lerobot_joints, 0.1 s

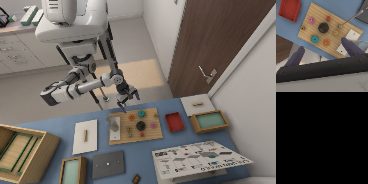R joints 25 107 -71 117 -83 88 57, 613 289 236, 27 21 -94, 62 -78 0, 110. Torso joints 663. Base. Camera 984 314 932, -55 3 -83, 15 99 -5
{"j1.pos": 24.9, "j2.pos": 107.3, "j3.pos": -71.1, "j4.pos": 117.0, "j5.pos": -82.7, "j6.pos": 87.6, "j7.pos": 57.3, "grip.pos": 100, "t1.pos": 663.0, "forward.pos": 0.0, "left.pos": 0.0, "turn_left.pos": 0.0}

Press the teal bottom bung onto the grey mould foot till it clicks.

{"j1.pos": 22.6, "j2.pos": 104.9, "j3.pos": -76.0, "j4.pos": 118.8, "j5.pos": -86.3, "j6.pos": 84.6, "j7.pos": 58.6, "grip.pos": 64, "t1.pos": 662.9, "forward.pos": 0.1, "left.pos": 0.0, "turn_left.pos": 0.0}
